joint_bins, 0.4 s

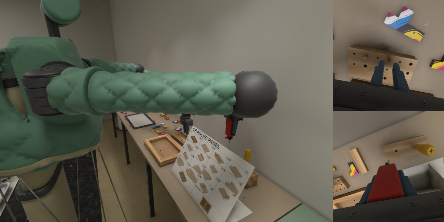R joints 91 31 -105 90 91 -76 57, 845 -95 1059, -1 0 -100, 2 -100 0, 42. L joints 81 49 -112 99 78 -62 64, 746 290 872, 0 0 -100, 16 -99 0, 20. Torso joints 847. Base. Camera 250 -824 1515, 27 89 -36, 95 -31 -3

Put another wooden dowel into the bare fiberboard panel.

119 132 129 117 123 132 115 74 125 127 127 126 127 131 128 46 137 128 128 128
